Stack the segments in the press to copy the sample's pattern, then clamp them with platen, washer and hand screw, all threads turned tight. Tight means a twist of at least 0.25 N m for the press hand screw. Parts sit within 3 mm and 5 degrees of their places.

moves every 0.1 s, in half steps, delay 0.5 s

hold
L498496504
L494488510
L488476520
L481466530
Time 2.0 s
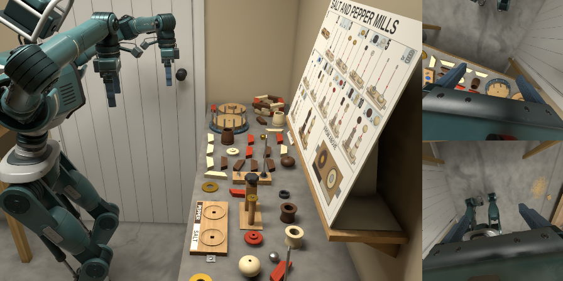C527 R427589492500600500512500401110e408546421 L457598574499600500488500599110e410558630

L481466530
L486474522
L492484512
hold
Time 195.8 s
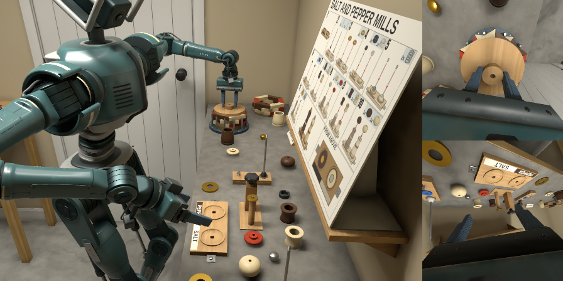C527 R491631410566563541447501585094e386573366 L519639606500600500403500522043e447575627

hold
hold
hold
L500488500
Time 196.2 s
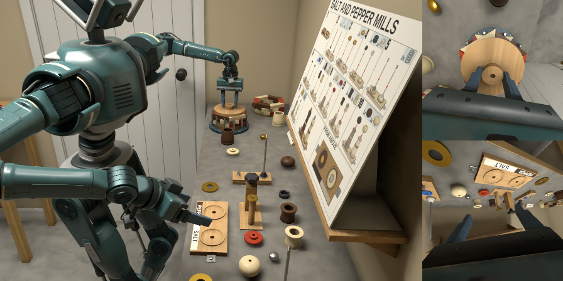C527 R491631410566563541447501585094e386573366 L519639606500600500403500522049e448575627

L500472500
L500450500
L500438496500500500486e496508500
L492444477
L482458453
L468478422
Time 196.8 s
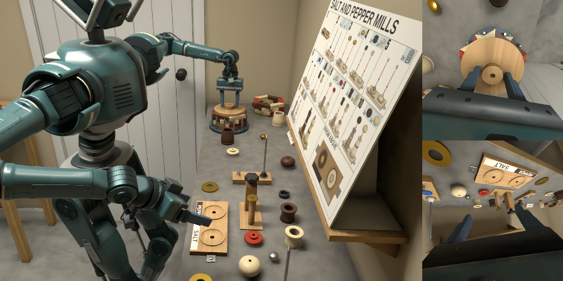C527 R491631410566563541447501585094e386573366 L519639606500600500403500522054e447575627

L460492395500498500500
L461500377e531496497
L465500367498500501500e560496491
L478500361
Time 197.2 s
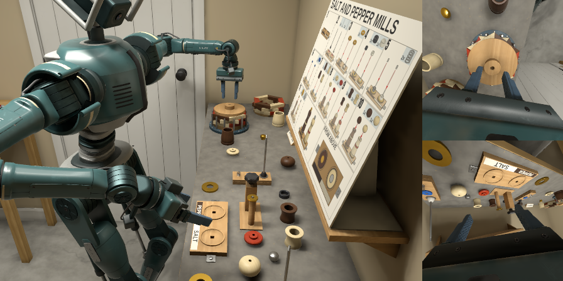C527 R491630411566563541447501585094e387572366 L518626603500600500403500522040e447576627

L490500360
L499500360
L505500358
L508500361
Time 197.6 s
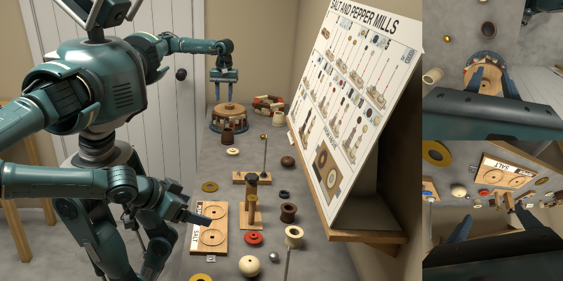C527 R491631410566563541447501585094e387572366 L511624584501600501402500522040e449575627

L509500358e631470396
L509502358
L509500358
L509500358
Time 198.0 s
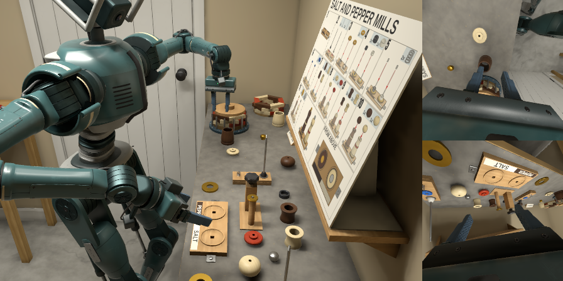C527 R491630411566563541447501585094e386573366 L508624555500600501402500522040e473570621

L510500360e566488363
L510502360e551492364
L515500360e536498364
L522500361e522500366
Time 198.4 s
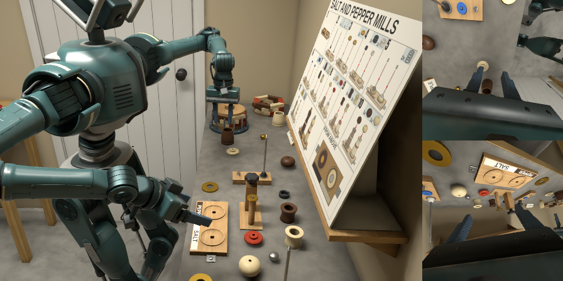C527 R491631410566563541447501585094e386573366 L510624526500600501402500522040e500565600

L529500363
L540500362
L547500365
L553500374498498496500
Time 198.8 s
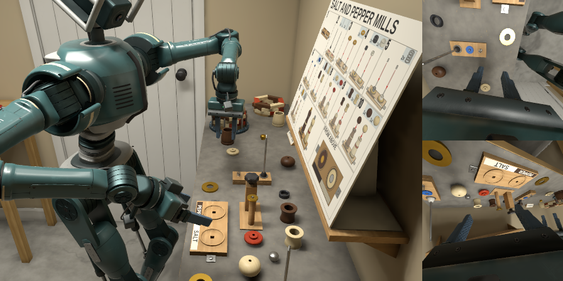C527 R491630410566563541447501585094e386573366 L511624492500600501402500522040e517562563

L552502381
R500500500 L546516401
L536532427
L523538459
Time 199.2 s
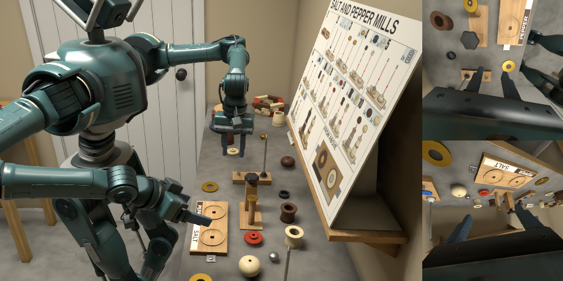C527 R491631410566563541447501585094e386573366 L517624463499600501402499522040e517564535

L514532483
L508520494
hold
hold
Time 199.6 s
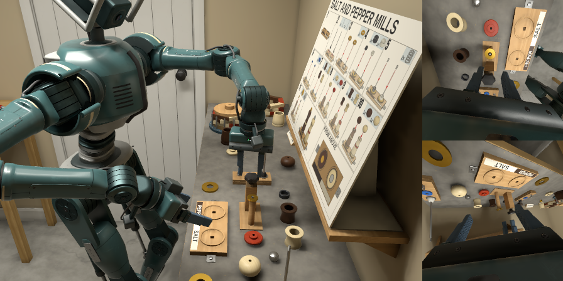C527 R491631410566563541447501585094e386573366 L526626442499600501402499521040e511567516

hold
hold
hold
hold
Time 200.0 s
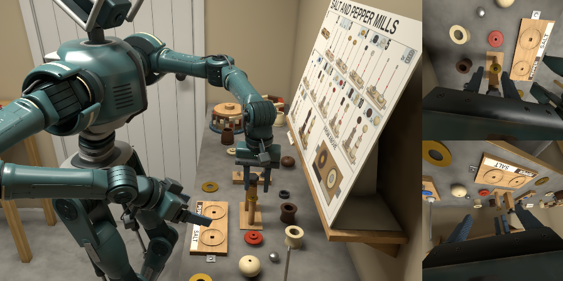C527 R491631410566563541447501585094e386573366 L528632437500600500402500521040e506571508

hold
L495506504
L490512507
L490526507
L492534506
L495532502
L498522501
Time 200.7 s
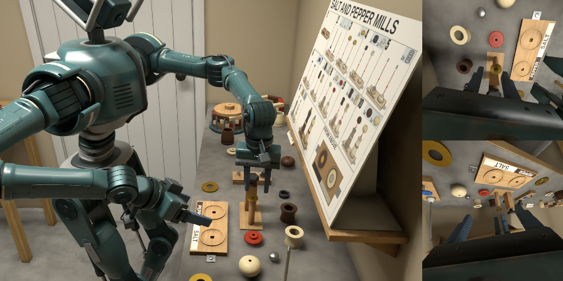C527 R491631410566563541447501585094e386573366 L529632437500600500402500521040e507571508

hold
L500504500
hold
hold
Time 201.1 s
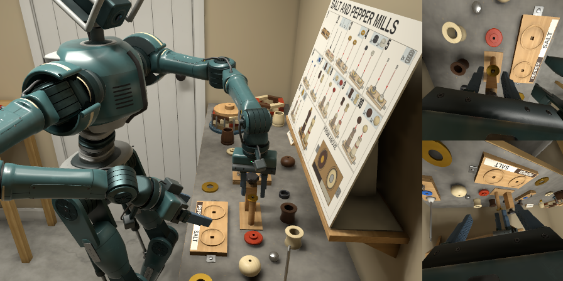C527 R491631410566563541447501585094e386573366 L527638438500600500402500521040e508574510

L500500500500500500460
hold
hold
hold
hold
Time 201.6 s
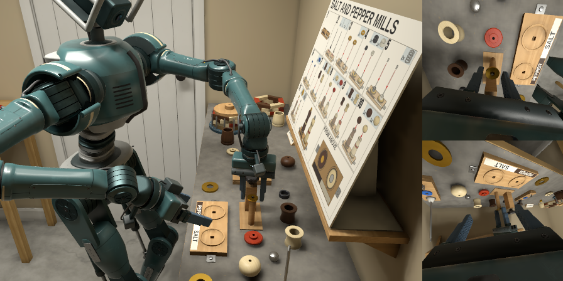C527 R491631410566563541447501585094e386573366 L527640438500600500402500521040e508575510

hold
L500486500
L500470500
L499452503
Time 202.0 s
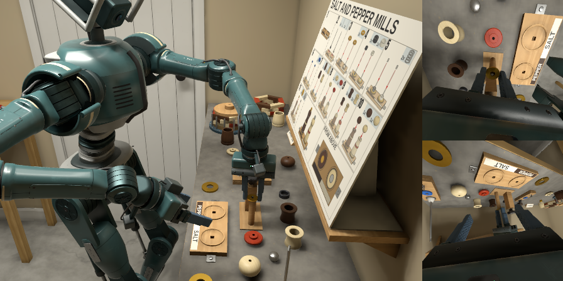C527 R491631410566563541447501585094e386573366 L526640438500600500402500521028e508575510

L497440508
L487444530501500502500
L476462559
L464482591
L454494612
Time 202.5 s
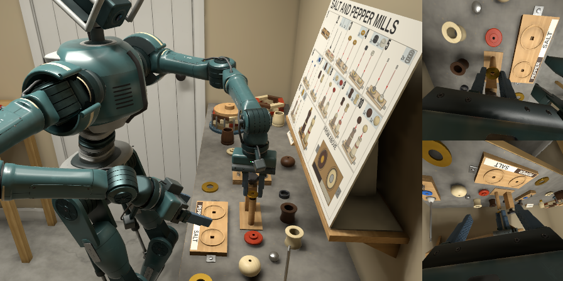C527 R491631410566563541447501585094e386573366 L527636438500600500402500521028e508573511

L450500625
L453500630
L462502631e506488627
L471502631502500504500e495492627
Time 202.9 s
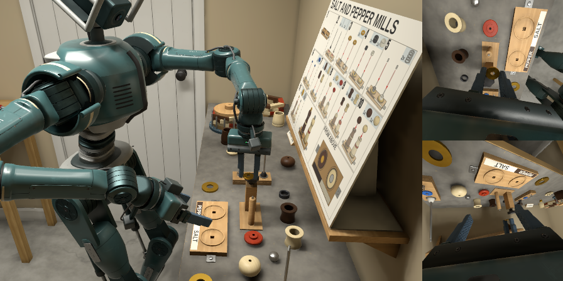C527 R491631410566563541447501585094e386573366 L523626447501600500402501521028e512567519

L480500633e483494634
L486500635
L491502637
L493502637
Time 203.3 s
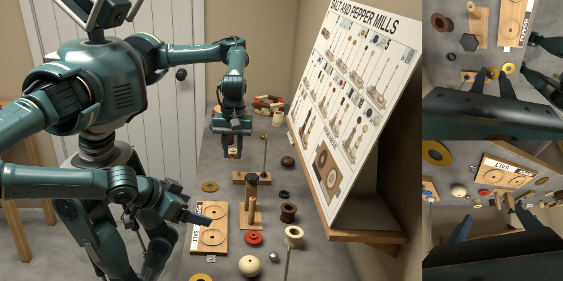C527 R491631410566563541447501585094e386573366 L514625473501600500402501521028e518564545

L495502636
L494500634
L495500636
L495500638
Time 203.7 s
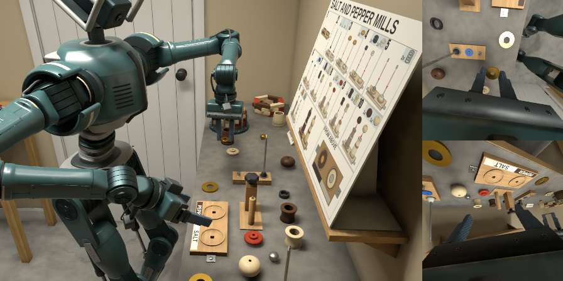C527 R491631410566563541447501585094e386573366 L510625501500600500402500521028e515563573

L495502638
L495502638
L498502639
L504500638e372530537
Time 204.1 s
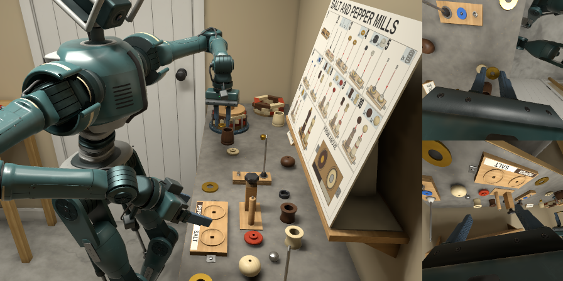C527 R491631410566563541447501585094e386573366 L509625534500600500402500521028e493567607

L515500638502502499500e396526522
L529502634e424516512
L540504631e456508504
L545506622e485502500
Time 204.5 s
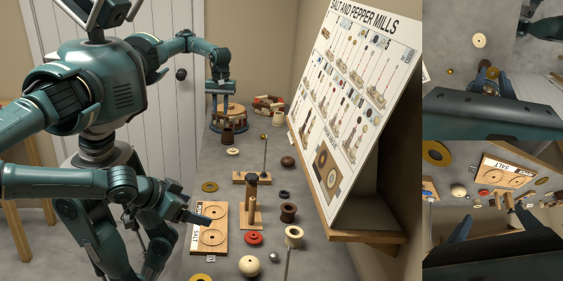C527 R491631410566563541447501585094e386573366 L508626562500600499402500521028e464572624

L540518600e496500500
L531532574
L519534544
L508532518
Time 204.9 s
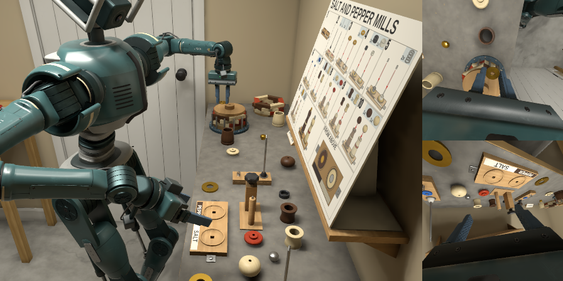C527 R491631410566563541447501585094e386573366 L512626587500600499402500522028e449576627

L502518505
hold
hold
L500500500
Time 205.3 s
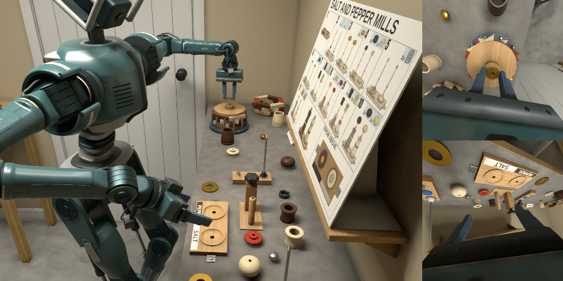C527 R491631410566563541447501585094e387573366 L519631606500600499402500522028e447576627

hold
hold
hold
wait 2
L500506500
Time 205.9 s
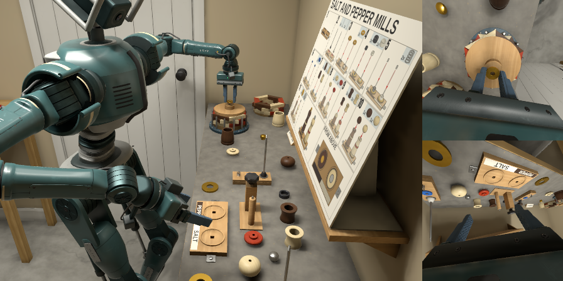C527 R491631410566563541447501585094e387573366 L520633607500600500402500522028e447576627

L497512499
L497514499
L499512498
L500508500
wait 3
L500502500500500500512
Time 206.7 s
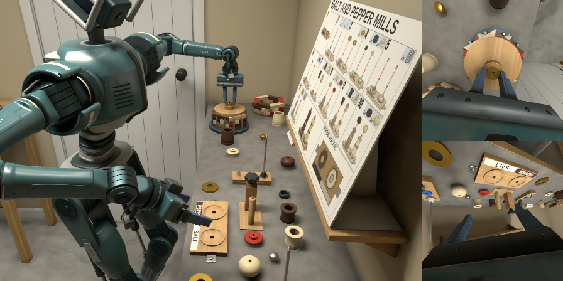C527 R491631410566563541447501585094e387573366 L519635607500600500402500522028e447575627

hold
hold
hold
hold
hold
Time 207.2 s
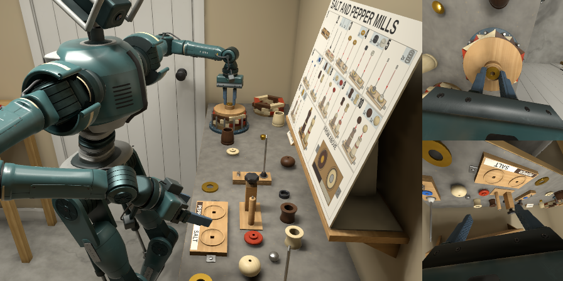C527 R491631410566563541447501585094e387573366 L519636606500600500402500522029e447575627

L500488500
L500476500
L498468496
L497468488500500500512
L490478463
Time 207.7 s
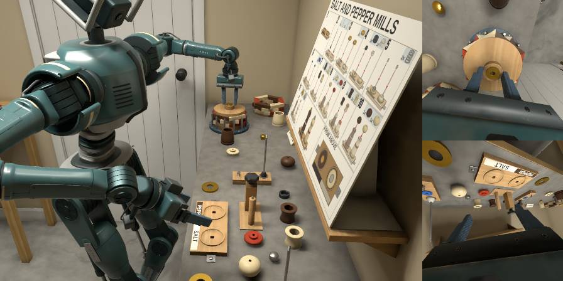C527 R491631410566563541447501585094e387573366 L519636606500600500402500522040e447575627

L483488433e506506499
L474496402e517502499
L470498382e530494498
L468500370e553492492
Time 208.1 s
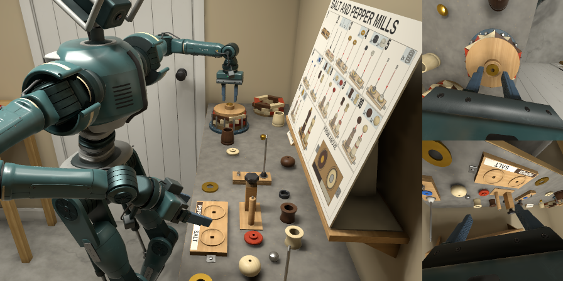C527 R491631410566563541447501585094e387573366 L519630605500600500402500522044e447575627

L471500364
L479500363
L487500361
L496500357
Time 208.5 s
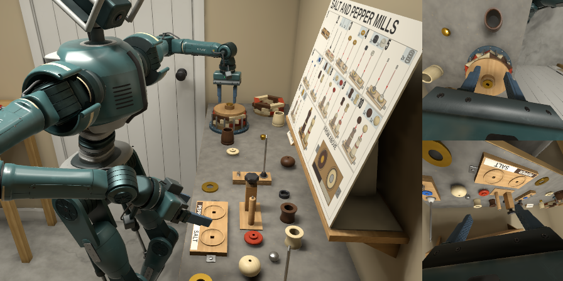C527 R491631410566563541447501585094e386573366 L515629590500600500402500522052e448576627

L504502360
L509502358e634476403
L512500359e622474385
L513500361e605478372
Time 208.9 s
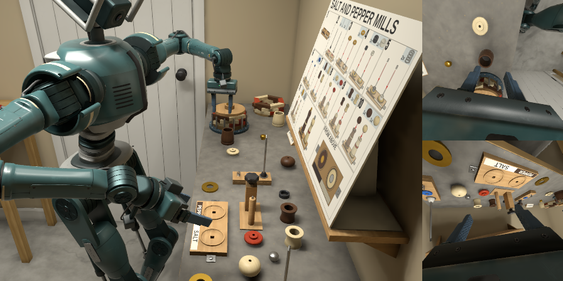C527 R491631410566563541447501585094e387573366 L509628562500600501402500522052e464573624

L516500359e590486366
L523500359e572492365
L531502362e554496369
L539500360
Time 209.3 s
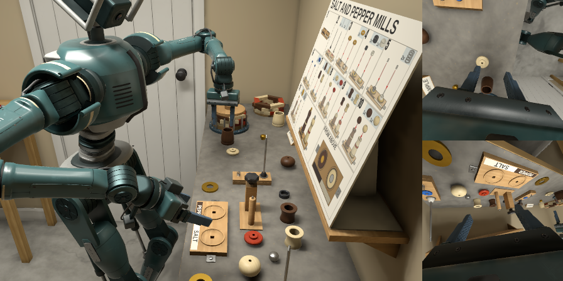C527 R491630410566563541447501585094e387572366 L510629532500600501402500522052e493567608

L544500362
L548502367
L548500372
L543500385
